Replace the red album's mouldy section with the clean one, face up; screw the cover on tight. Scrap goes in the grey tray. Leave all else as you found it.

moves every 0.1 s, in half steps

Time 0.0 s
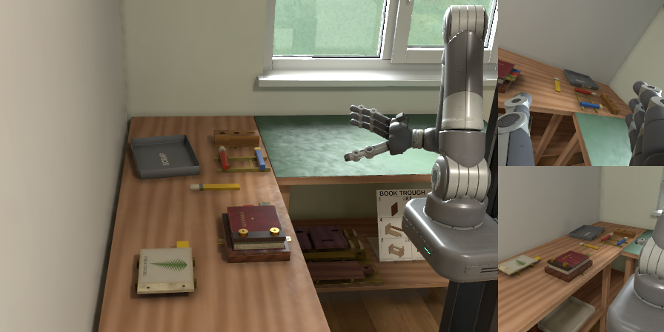C525 R587676686403507524519460590152t500408676i530590678m500590678r470590678e640579637

hold
R491498493497496499500
R480498482492490498500e475496494
R468498470488486496500e467492487
R459496464485482495500
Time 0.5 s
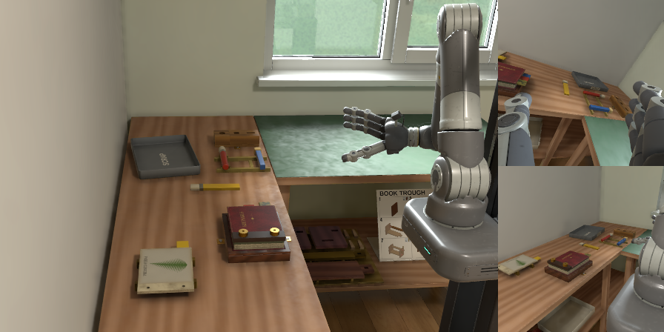C525 R581675681402510515511466593152t500408676i530590678m500590678r470590678e635578635

R456494454481478492500
R450494444478474490500
R444494431476470487500
R443492420474466480500
R445490412473464474500
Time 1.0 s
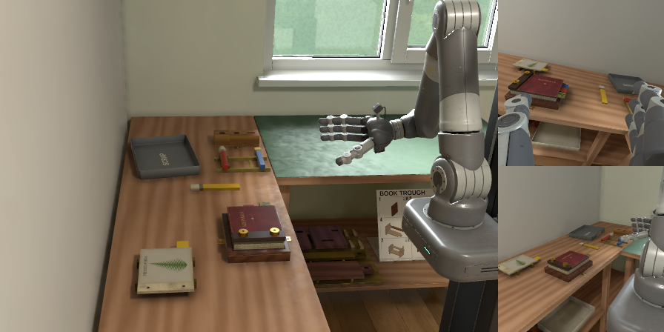C525 R567674662404524483480489597152t500408676i530590678m500590678r470590678e629573625

R450488406474464472500
R458488404475466466500
R464488402476466461500
R472488403481468458500
R481488406486472453500
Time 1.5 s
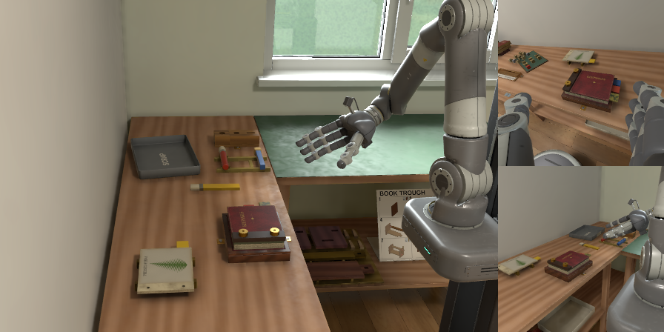C525 R558671634429548448453523585152t500408676i530590678m500590678r470590678e628567606

R489486411492474451500
R493484418498476450500
R493484427506480448500
R493486434516486449500
R489484439525492452500
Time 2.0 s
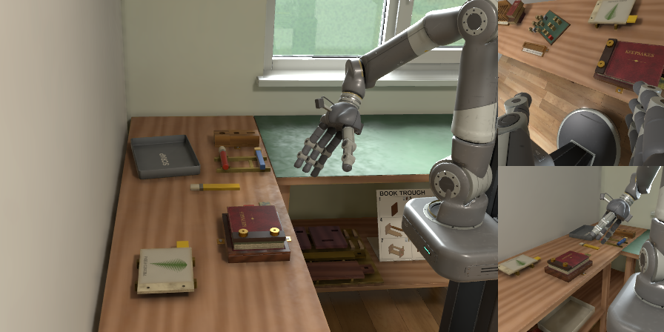C525 R557668613470577444455541579152t500408676i530590678m500590678r470590678e634565590

R481482446534496459500
R464482447541502471500
R444482442548508483500
R432482434544512499500e527506456
R425484426537514515500
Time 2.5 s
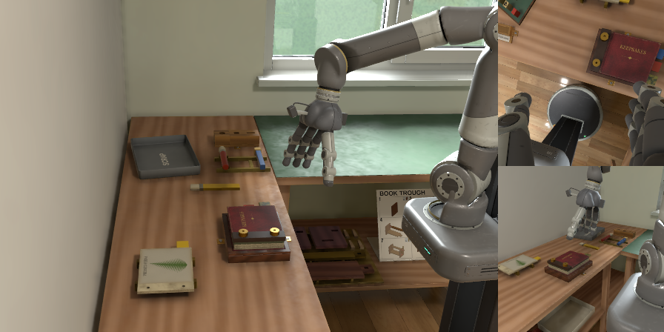C525 R543664597483597481466513593152t500408676i530590678m500590678r470590678e642566579

R427488422524514525500
R432488415513512529500
R443492413505510532500
R453494407497506534500
R465494411493506530500
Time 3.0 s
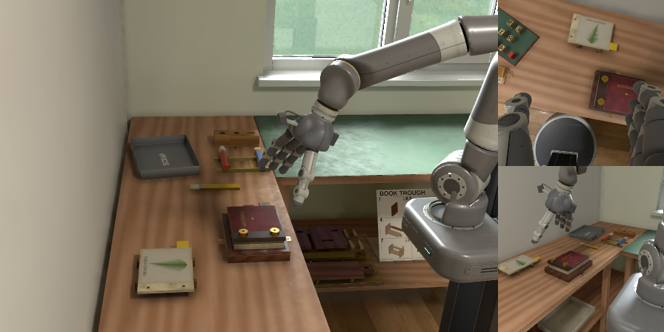C525 R526661572456589492474496596152t500408676i530590678m500590678r470590678e649567571

R475494424489504525500e523502503
R483498440488502519500e516500516
R491500454489502513500e511500514
R494500471492500510500
R497500488496500505500
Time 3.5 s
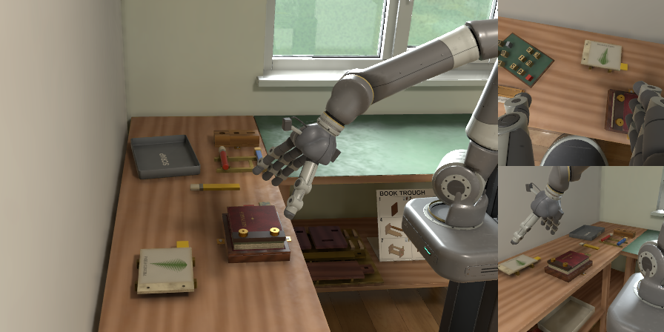C525 R523660558444582486475500597152t500408676i530590678m500590678r470590678e653568573

hold
hold
R501500502
B500500498
B500500492
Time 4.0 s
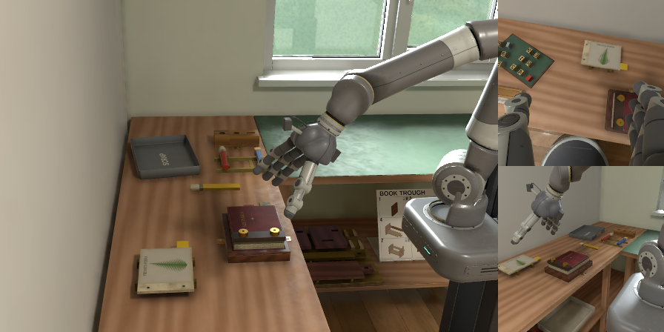C525 R523660559444582486476500597152t500408676i530590678m500590678r470590678e653568573

B500500483
B500500474
R499500503 B500500467
B500500460
B500500453
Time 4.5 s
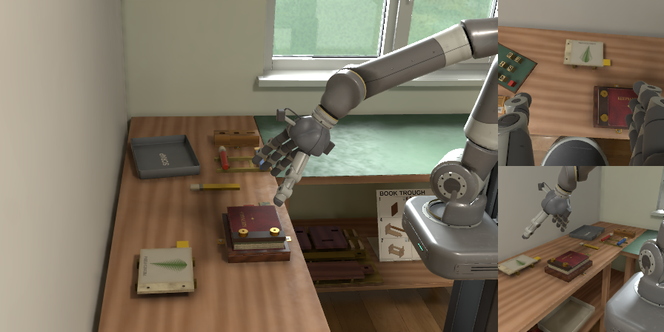C525 R520660575443582493488500599152t500408676i530590678m500590678r470590678e651568573

B500500446
B500500440
R501500502 B500500435
B500500430
B500500427
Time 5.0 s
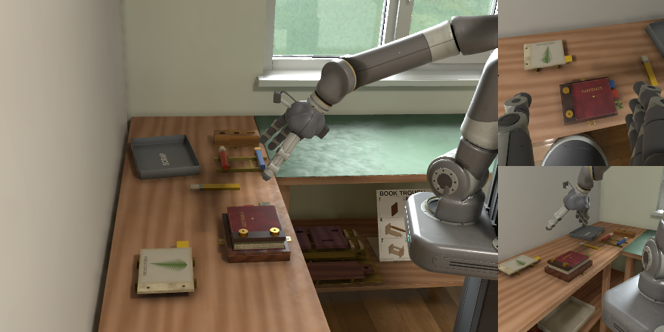C525 R520660608443582507513500599152t500408676i530590678m500590678r470590678e647568573

B500500424
B500500422
R499500503 B500500420
B500500419
B500500419
